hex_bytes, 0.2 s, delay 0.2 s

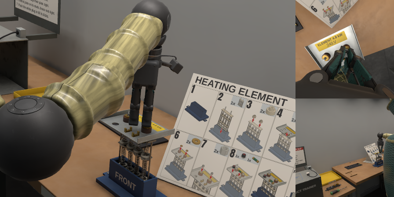R 23 431 1062, -1 100 1, -1 1 -100, 9. Camera 646, 3 34 94, 100 -9 0

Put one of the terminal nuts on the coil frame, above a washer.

8127AA80180A80DCE5F29
